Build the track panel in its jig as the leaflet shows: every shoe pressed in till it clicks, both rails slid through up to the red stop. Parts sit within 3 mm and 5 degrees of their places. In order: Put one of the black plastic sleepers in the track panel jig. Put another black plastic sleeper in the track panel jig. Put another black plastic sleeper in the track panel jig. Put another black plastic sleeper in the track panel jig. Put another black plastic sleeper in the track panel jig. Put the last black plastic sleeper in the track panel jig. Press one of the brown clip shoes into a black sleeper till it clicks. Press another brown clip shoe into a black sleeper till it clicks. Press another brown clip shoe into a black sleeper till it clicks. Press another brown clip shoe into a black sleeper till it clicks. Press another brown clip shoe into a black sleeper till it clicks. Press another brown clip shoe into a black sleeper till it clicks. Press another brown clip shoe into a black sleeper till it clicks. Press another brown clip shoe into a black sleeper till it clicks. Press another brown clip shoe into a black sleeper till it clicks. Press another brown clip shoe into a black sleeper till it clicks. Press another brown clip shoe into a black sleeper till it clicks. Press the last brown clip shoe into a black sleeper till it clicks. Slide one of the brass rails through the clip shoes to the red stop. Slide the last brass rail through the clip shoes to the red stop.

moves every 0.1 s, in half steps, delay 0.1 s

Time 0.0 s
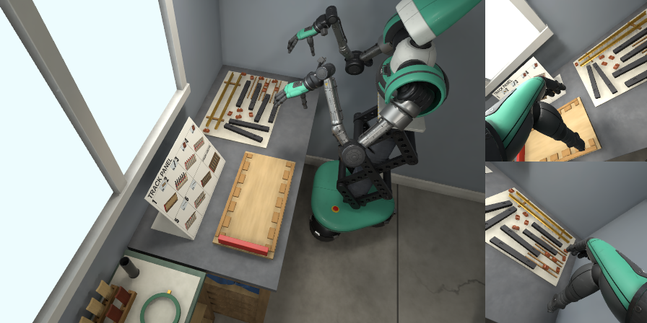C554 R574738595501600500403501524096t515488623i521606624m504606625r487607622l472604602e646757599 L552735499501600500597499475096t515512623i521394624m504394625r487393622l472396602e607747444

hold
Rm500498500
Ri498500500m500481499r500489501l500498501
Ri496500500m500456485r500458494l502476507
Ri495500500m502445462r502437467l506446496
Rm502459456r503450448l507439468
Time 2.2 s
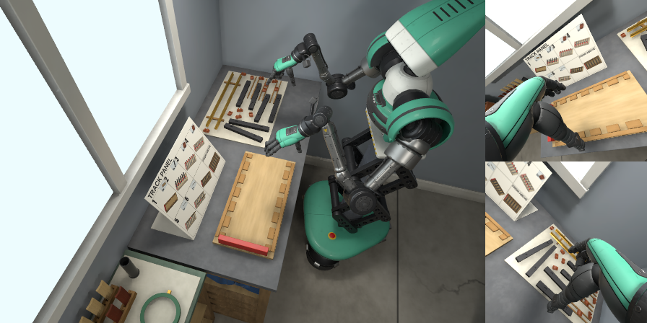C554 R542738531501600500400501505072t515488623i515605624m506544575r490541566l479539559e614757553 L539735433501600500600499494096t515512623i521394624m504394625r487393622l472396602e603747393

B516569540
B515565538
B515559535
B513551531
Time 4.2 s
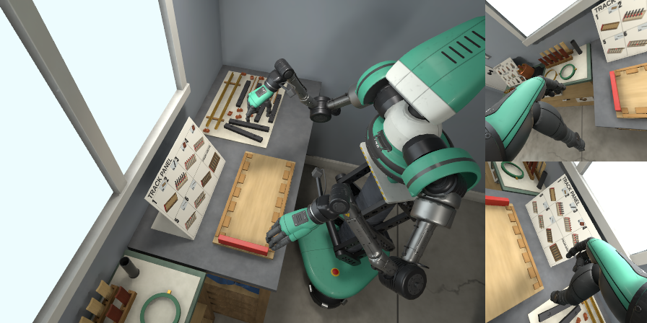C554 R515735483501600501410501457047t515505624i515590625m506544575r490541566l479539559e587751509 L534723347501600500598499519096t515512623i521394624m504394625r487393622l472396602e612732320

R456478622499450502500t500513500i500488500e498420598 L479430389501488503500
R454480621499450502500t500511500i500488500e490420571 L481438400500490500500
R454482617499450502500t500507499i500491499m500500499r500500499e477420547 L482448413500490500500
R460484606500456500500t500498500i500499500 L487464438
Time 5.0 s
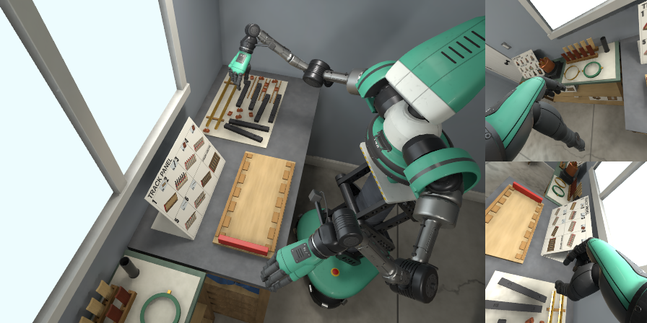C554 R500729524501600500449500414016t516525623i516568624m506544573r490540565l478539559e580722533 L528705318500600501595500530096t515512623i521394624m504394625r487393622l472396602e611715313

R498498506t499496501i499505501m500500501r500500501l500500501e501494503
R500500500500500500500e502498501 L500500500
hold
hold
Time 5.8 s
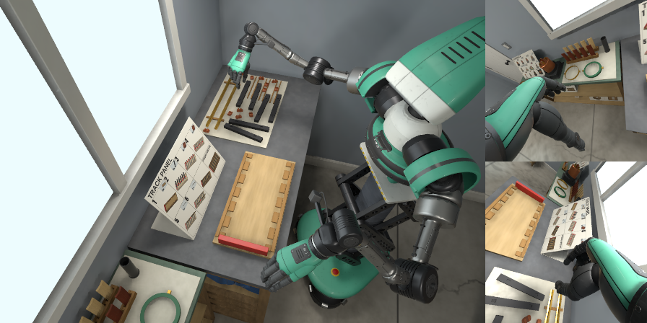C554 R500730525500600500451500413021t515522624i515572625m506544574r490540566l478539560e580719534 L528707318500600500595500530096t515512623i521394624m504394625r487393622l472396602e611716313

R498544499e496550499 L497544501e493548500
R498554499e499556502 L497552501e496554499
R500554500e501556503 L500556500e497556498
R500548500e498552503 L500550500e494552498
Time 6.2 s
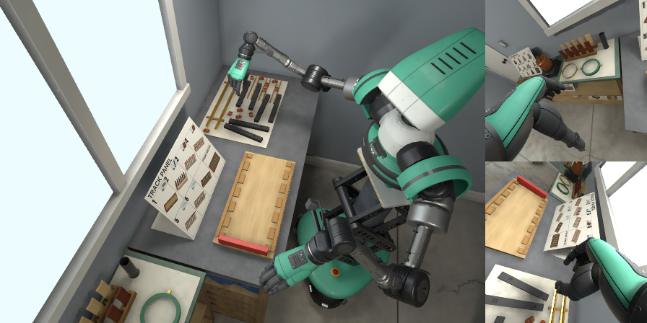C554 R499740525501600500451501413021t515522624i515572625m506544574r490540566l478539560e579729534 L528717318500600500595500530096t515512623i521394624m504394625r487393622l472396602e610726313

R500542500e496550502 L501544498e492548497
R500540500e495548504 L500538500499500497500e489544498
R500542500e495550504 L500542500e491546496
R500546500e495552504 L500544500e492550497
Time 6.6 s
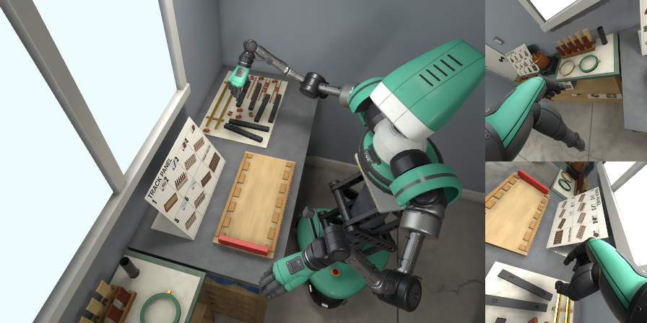C554 R499749525500600501451501413021t515522624i515572625m506544574r490540566l478539560e579739534 L528726318501600500595499530096t515512623i521394624m504394625r487393622l472396602e609736313

R500544500e495552504 L500544500e493550495
R500544500e495552504 L500542500e493550495
R500544500e495552504 L500546500e493552495
R502544501e495552504 L500544500e493550495
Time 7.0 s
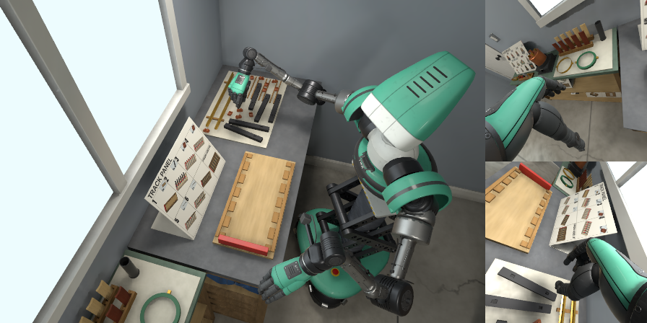C554 R499759525500600500451501413021t515522624i515572625m506544574r490540566l478539560e578750535 L528735318501600500595499530096t515512623i521394624m504394625r487393622l472396602e608746312

R502542501e495550504 L500542500e493550495
R500540500e494548505 L500538500e491546496
R500540500e494548505 L500540500e491548496
R500538500e492548504 L500538500e490548493
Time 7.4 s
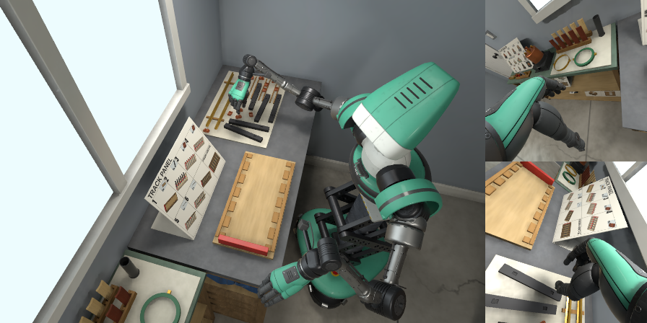C554 R499767525500600501451501413021t515522624i515572625m506544574r490540566l478539560e577760536 L528744318501600500595499530096t515512623i521394624m504394625r487393622l472396602e606756311

R500540500e494550505 L502540501e490550493
R500542500e494552505 L503542499e490552493
R502542501e494552505 L503542499e489552495
R503538499e494550505 L503536499e489548495
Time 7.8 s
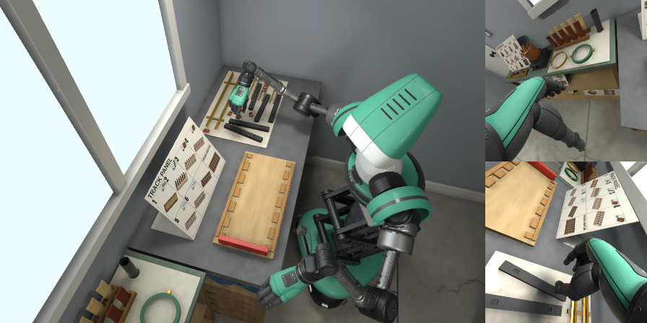C554 R499776525500600500451501413021t515522624i515572625m506544574r490540566l478539560e576771537 L528753318501600500595499530096t515512623i521394624m504394625r487393622l472396602e604766310

R503530499e493546507 L502530501501500503500e487542494
R503518499e491538506 L503518499e485534494
R502506501e494520505
R502498501499500502500 L503498499
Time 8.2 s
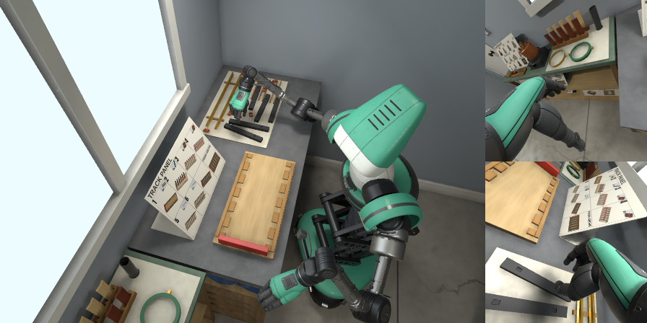C554 R500781525500600500451501413021t515522624i515572625m506544574r490540566l478539560e575780539 L528758318500600500595500530096t515512623i521394624m504394625r487393622l472396602e602775309

hold
hold
hold
hold
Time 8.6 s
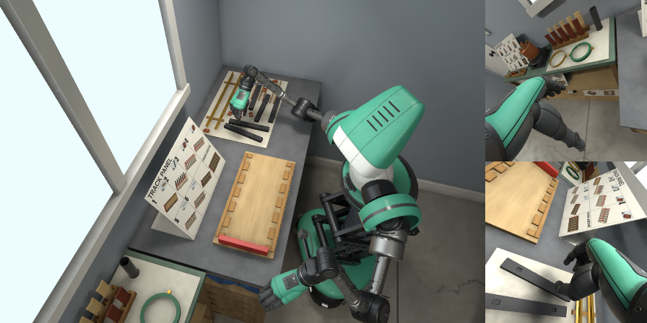C554 R500781525499600500451500413021t515522624i515572625m506544574r490540566l478539560e575781539 L529757318500600500595500530096t515512623i521394624m504394625r487393622l472396602e601775308

Re504494505
R500500500e517478521
Re530460535 L502500501
Re536450539
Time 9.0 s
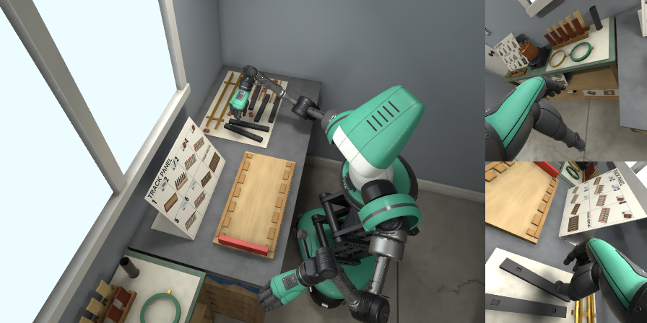C554 R500781525500600500451500413021t515522624i515572625m506544574r490540566l478539560e576779541 L528758318500600500595500530096t515512623i521394624m504394625r487393622l472396602e601775309

R500500500500500500500e534446535
Re530448530
Re528450524
Re524454519
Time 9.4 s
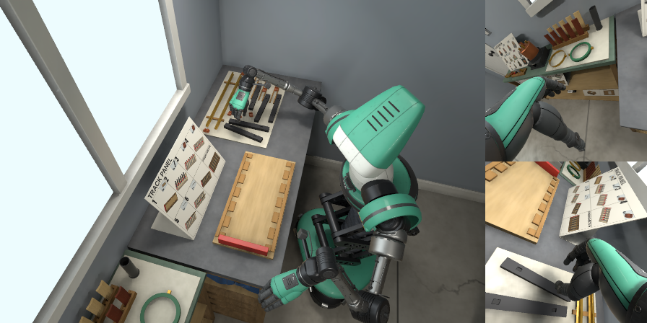C554 R500781525500600501451501413021t515522624i515572625m506544574r490540566l478539560e583769548 L529758318500600500595500530096t515512623i521394624m504394625r487393622l472396602e601775309

R500498500e521458515
Re517464511
hold
Re505484503
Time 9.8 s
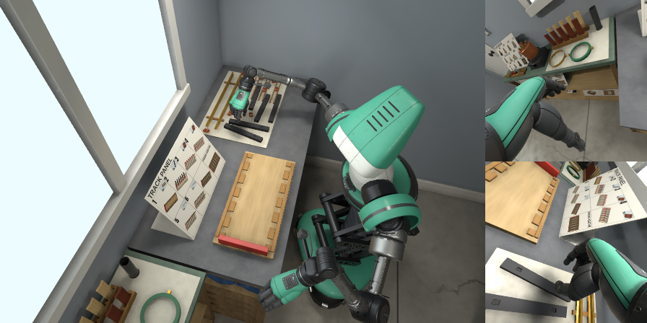C554 R500781525500600500451500413021t515522624i515572625m506544574r490540566l478539560e586760551 L528758318500600500595500530096t515512623i521394624m504394625r487393622l472396602e601775309

hold
hold
hold
hold
R499530502
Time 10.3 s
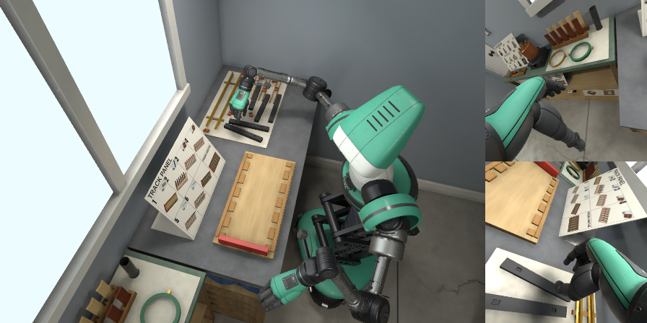C554 R500781525500600500451500413021t515522624i515572625m506544574r490540566l478539560e587758551 L528758318500600500595500530096t515512623i521394624m504394625r487393622l472396602e601775309

R501558503
R501572503
R501562503
R500538500
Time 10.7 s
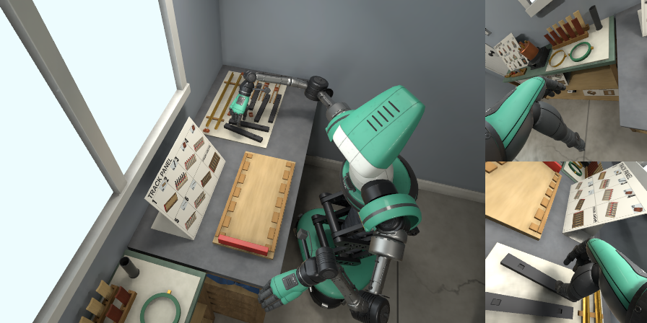C554 R500790526500600500451500413021t515522624i515572625m506544574r490540566l478539560e590758552 L528758318500600500595500530096t515512623i521394624m504394625r487393622l472396602e601775309

R500516500
hold
hold
hold
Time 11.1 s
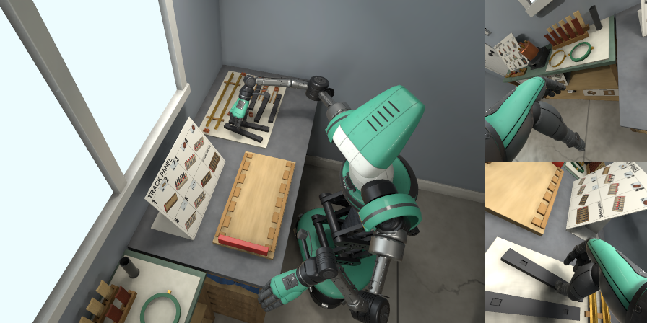C554 R500795526500600500451500413021t515522624i515572625m506544574r490540566l478539560e591758552 L528758318500600500595500530096t515512623i521394624m504394625r487393622l472396602e601775309

R503514502
R507532505
R508542506
R508540506500498500500
R505536503
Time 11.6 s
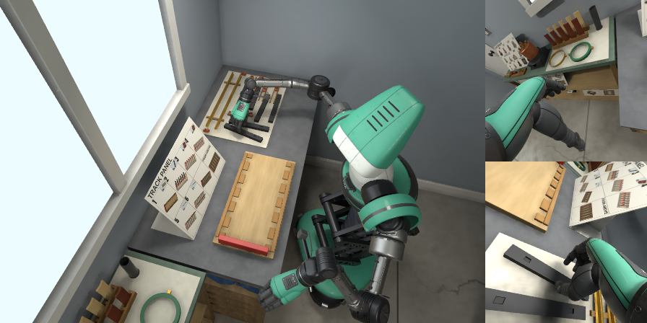C554 R501800527500600500451500413021t515522624i515572625m506544574r490540566l478539560e592758553 L528758318500600500595500530096t515512623i521394624m504394625r487393622l472396602e601775309

R502530501
R500522500
R500512500
hold
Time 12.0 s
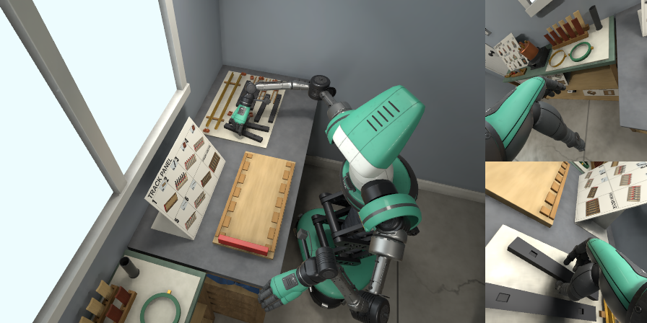C554 R501807527500600500452500412021t515522624i515572625m506544574r490540566l478539560e593758553 L528758318500600500595500530096t515512623i521394624m504394625r487393622l472396602e601775309

hold
hold
Rt500505500i499496500
hold
R502500501t500505500i500496500
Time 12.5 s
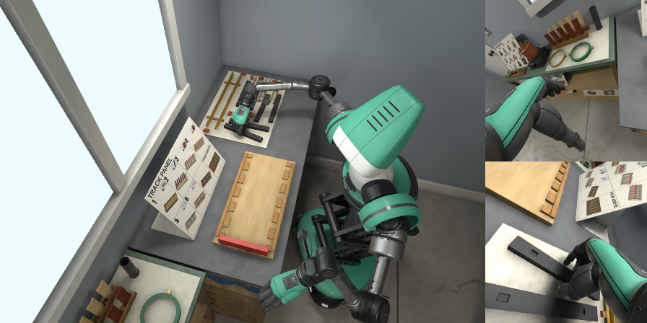C554 R501807527500600500452500412018t515524624i515570625m506543574r490540566l478539560e593758553 L528758318500600500595500530096t515512623i521394624m504394625r487393622l472396602e601775309

Rt500504500i500495500
Rt500504500i500495500
Ri500495500
Rt500501500i500498500
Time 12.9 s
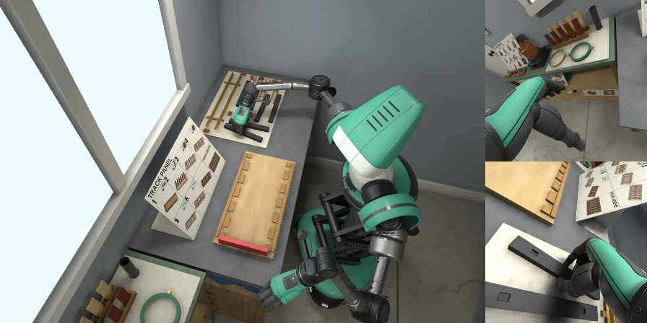C554 R501807527500600500452500412011t515529624i515566626m506543574r490540566l478539560e593758553 L528758318500600500595500530096t515512623i521394624m504394625r487393622l472396602e601775309

Rt500506498i501493498m500500499r500500498l501500499
Rt501512496i502488496m500500497r500500497l501500497
Rt501514496i502486496
R500498500m500500497r500500497l501500497
R500494500m500500497r500500497l501500497
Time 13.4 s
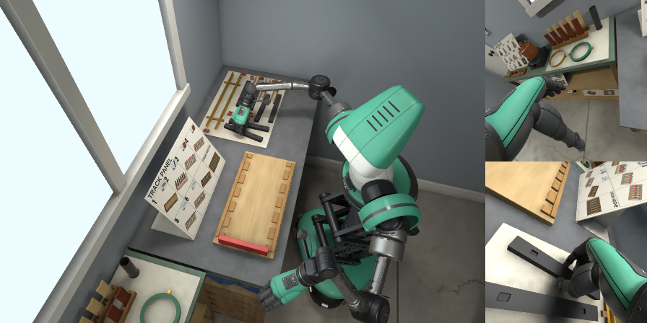C554 R501807527500600500452500412010t515529624i515564625m506544571r490540564l479539557e593758553 L528758318500600500595500530096t515512623i521394624m504394625r487393622l472396602e601775309

R500488500m500500497
R500482500m500500497r500500497l500500498
R501478498m500500497l500500498
R501474498m500500497r499500497
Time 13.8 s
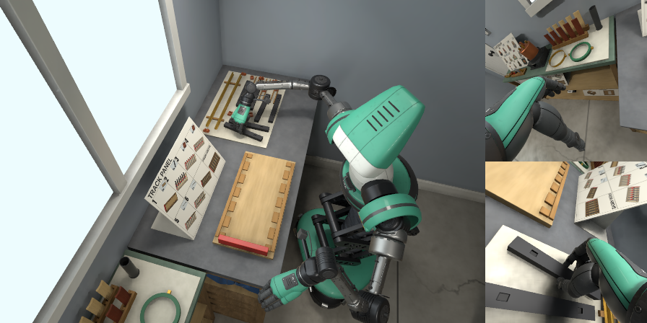C554 R501805527500600500452500412010t515529624i515564625m506544568r491540560l479539554e593758553 L528758318500600500595500530096t515512623i521394624m504394625r487393622l472396602e601775309

R502464497
R500452493m500500497r500501498l500501499
R502444472
R508440442499498502500
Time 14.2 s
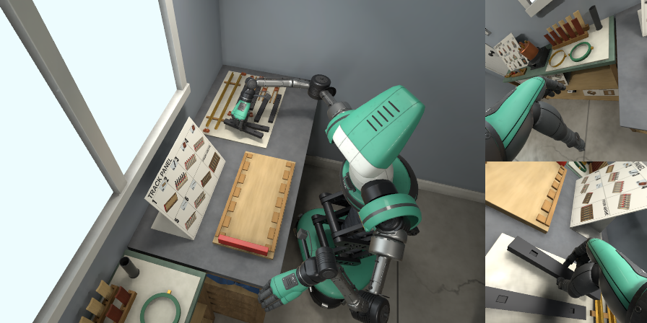C554 R501797526500600500452500412010t515529624i515564625m506544564r490540558l479540552e593757553 L528758318500600500595500530096t515512623i521394624m504394625r487393622l472396602e601775309

R515452406498496503500t502514496m500501499r499501499l500501499
R520472378495494504500
R522492358494494505500
R521500352494494505500r500501499l500501499
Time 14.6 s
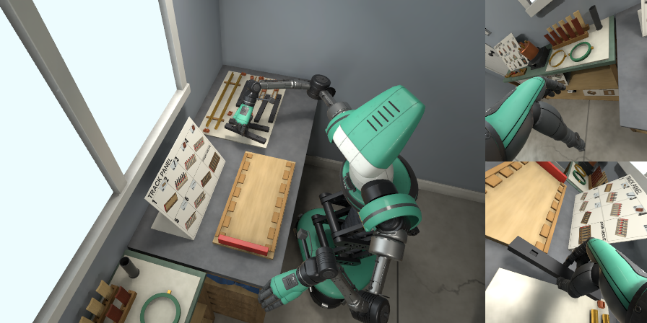C554 R504789506498600499454498411010t515530624i515564625m506545563r490542557l478541551e592757553 L529758318500600500595500530096t515512623i521394624m504394625r487393622l472396602e601775309

R521500352494492505500e466526486
R519500351493492507500
R515498350493492507500
R510498350491492506500
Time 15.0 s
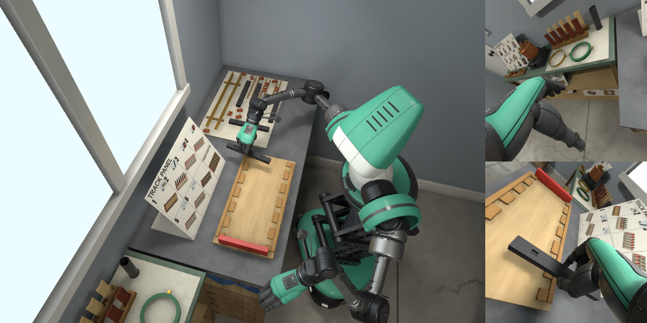C554 R508790476494600495459493409010t515530624i515564625m506545563r490542556l478542551e585762550 L528758318500600500595500530096t515512623i521394624m504394625r487393622l472396602e601775309

R506498352491492506500
R504500352492494504500
R499500352494494505500
R493500350493492507500e421528410
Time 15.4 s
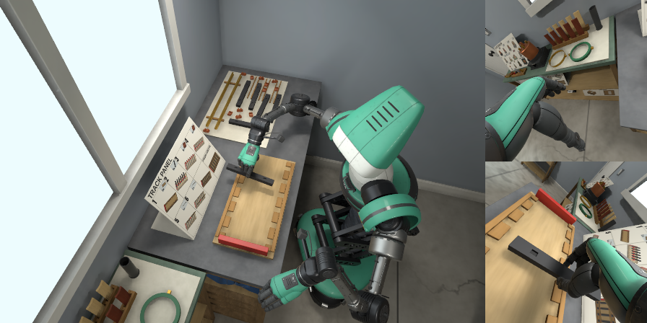C554 R509789446491599490464487408010t515530624i515564625m506545563r490542556l478542551e569772538 L528758318500600500595500530096t515512623i521394624m504394625r487393622l472396602e601775309

R490500351493492507500
R486498353493492507500
R482500352491494506500
R479500353491494506500
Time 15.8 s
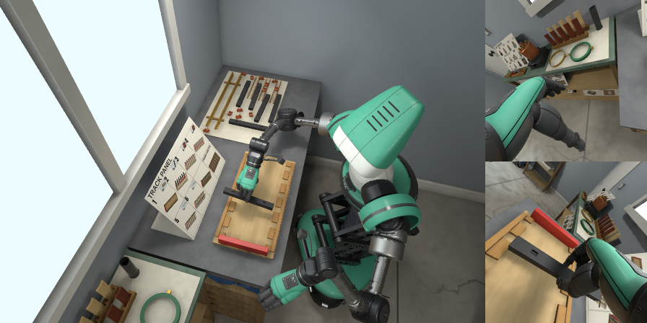C554 R506789416488598485470482406010t515530624i515564625m506545563r490542556l478542551e554777518 L528758318500600500595500530096t515512623i521394624m504394625r487393622l472396602e601775309

R481508364494494505500
R483516382494494505500
R487526416495496504500
R492530451
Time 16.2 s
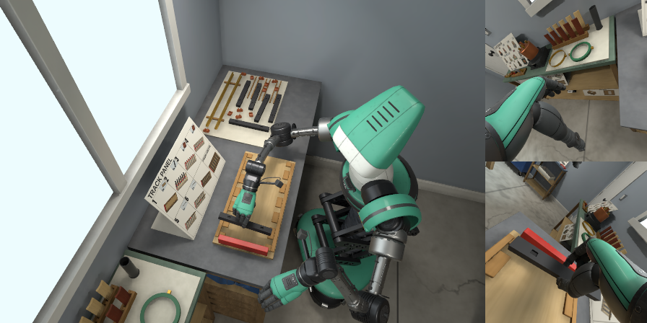C554 R503791389486597480475477406010t515530624i515564625m506545563r490542556l478542551e545778496 L528758318500600500595500530096t515512623i521394624m504394625r487393622l472396602e601775308

R495528479e501504488
hold
hold
hold
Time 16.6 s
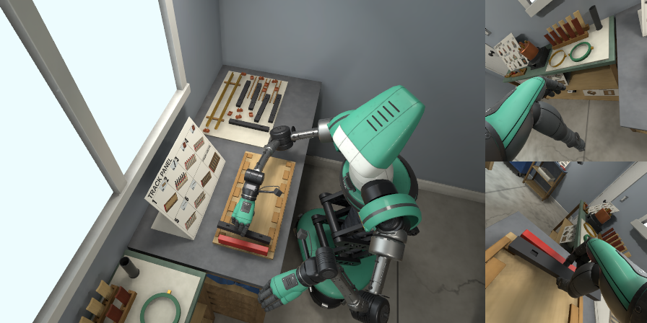C554 R502795385486597479475476406010t515530624i515564625m506545563r490542556l478542551e545779491 L528758318500600500595500530096t515512623i521394624m504394625r487393622l472396602e601775309

hold
R508508506497498501500
R514516507497496501500t500513497r500501500
R513524506
R506526502
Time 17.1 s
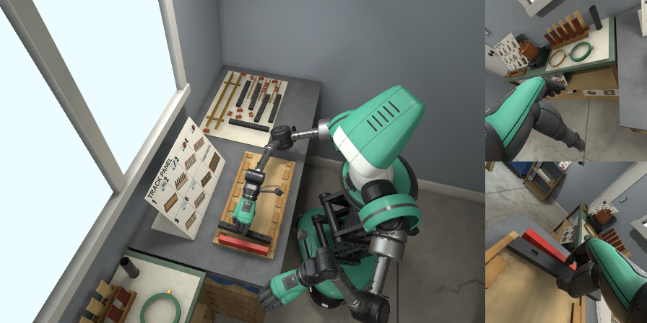C554 R503797385486596478476475406010t515530624i515564625m506545563r490542556l478542551e546781493 L528758318500600500595500530096t515512623i521394624m504394625r487393622l472396602e601775309

R502524501
R500518500
R503508499498500499500
R508504498498500496500
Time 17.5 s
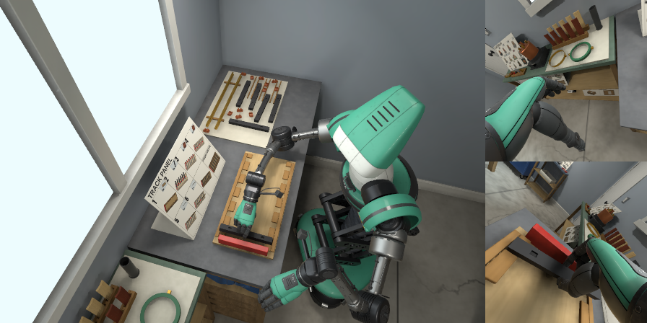C554 R504802386486596478477475406010t515530624i515564625m506545563r490543556l478542551e547783494 L528758318500600500595500530096t515512623i521394624m504394625r487393622l472396602e601775309

R506508499497500491500
R499512502496500485500
R499510509496500488500
R504504515499502494500t502513496
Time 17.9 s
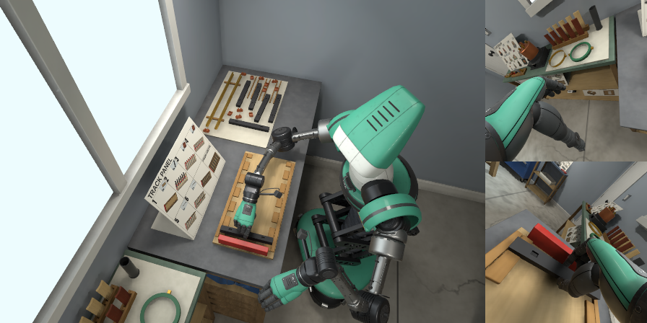C554 R504804386491597476475474407010t514530624i515564625m506545563r490543556l478542551e548784494 L528758318500600500595500530096t515512623i521394624m504394625r487393622l472396602e601775309

R504502512507502497500
R501502503512500496500
R498502496512500496500
R498502496511500498500t502510497i503484495
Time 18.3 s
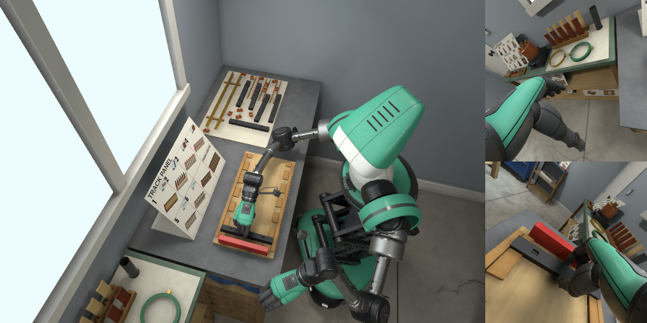C554 R505805387495597478474478406009t515532624i515567626m506545563r490543556l478542551e547784494 L528758318500600500595500530096t515512623i521394624m504394625r487393622l472396602e601775308

hold
R500502500503500499500
hold
hold
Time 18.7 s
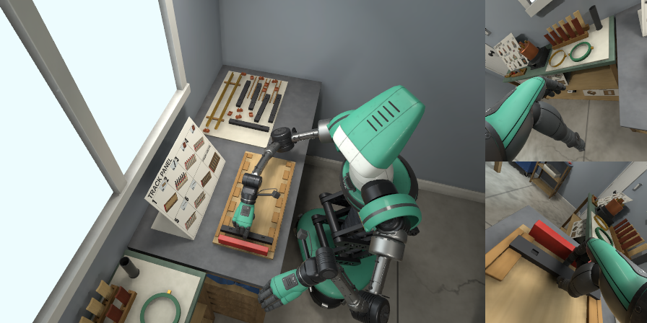C554 R504805387496598483473482405009t515531624i515566625m506545563r490543556l478542551e546782491 L528758318500600500595500530096t515512623i521394624m504394625r487393622l472396602e601775309

R502500501t500505499i501492498
R502498501t500499500i500499500
Ri500501500
R501496503t500498500i500501500
R501494503t500498500i500502500
R501490503t500497500i500502500
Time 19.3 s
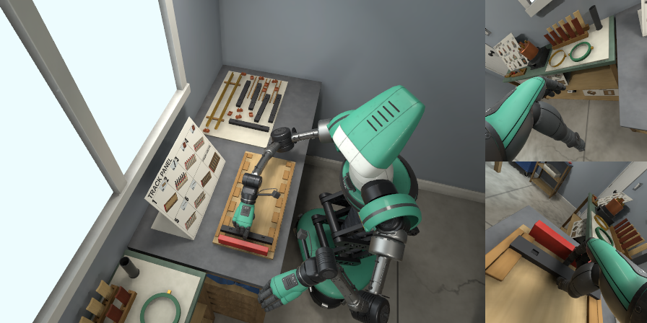C554 R505805387496598483473483405012t515529624i515568626m506545563r490543556l478542551e546782491 L528758318500600500595500530096t515512623i521394624m504394625r487393622l472396602e601775309

R502484504
R501476506
R502462508t500499500m500500501r500500501l500500501
R502448516t500498500m500499505r500497503l500499504
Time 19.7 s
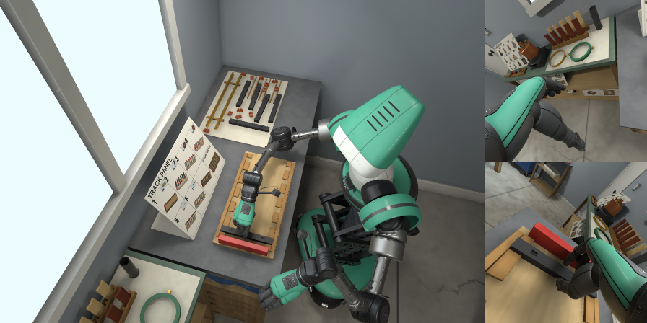C554 R505802388496598483473483405016t515527624i515570626m506545563r490543556l478542551e546781492 L528758318500600500595500530096t515512623i521394624m504394625r487393622l472396602e601775309

R503442541m500498507r500498506l501497504
R501444573503500499500m500499507r500500504l500499504
R502464608504500498500t500499501m500500506r500500503l500500502
R502484632504500498500m500501504r500500502l500500502e528492601
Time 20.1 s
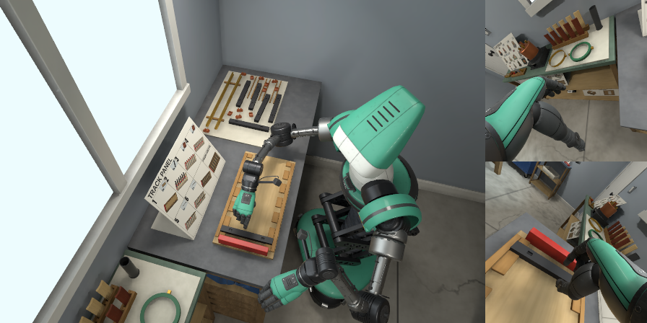C554 R505792395496599484473483405017t515525624i515570626m506543570r490541561l478539555e546778497 L528758318500600501595500530096t515512623i521394624m504394625r487393622l472396602e601775309

R503500645507500497500t500499500m500500502r500500502
R504500648m500500502r500500502l501500502
R505500646507500497500r500500502
R505500646507500497500r500500502l500500502
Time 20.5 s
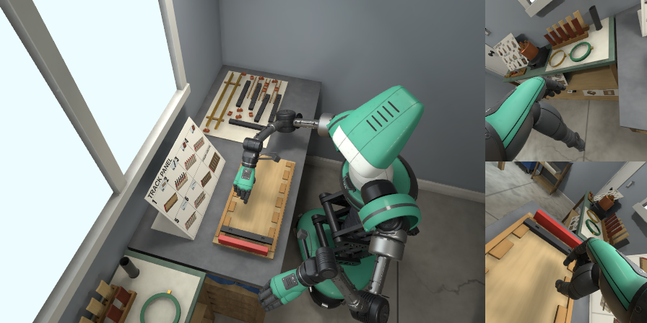C554 R506789423496599486473486405018t515524624i515570626m507543573r490541563l478540557e553777518 L528758318500600501595500530096t515512623i521394624m504394625r487393622l472396602e601775309

R503500645507500497500
R503502645507500497500r500499501e570472582
R503502645507500497500r500499501l501499501e573464574
R504500648507500497500
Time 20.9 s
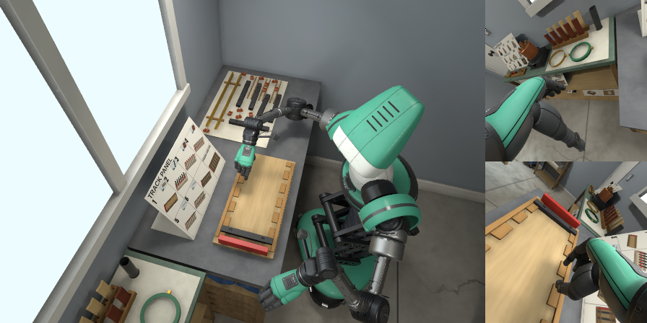C554 R506789452497599490472490404018t515524624i515570626m507543574r490541565l478540559e567773536 L528758318500600501595500530096t515512623i521394624m504394625r487393622l472396602e601775308

R504500648
R505502646505500496500
R502502646507502497500
R502500646507502497500
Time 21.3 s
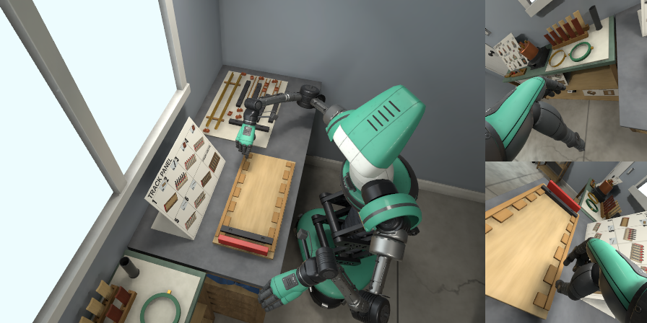C554 R507789481498600493472493404018t515524624i515570626m507543574r490540566l479539560e582766548 L528758318500600501595500530096t515512623i521394624m504394625r487393622l472396602e601775309

R505500646507500497500
R505500646507500497500
R503500645506500499500
R502502642506502499500
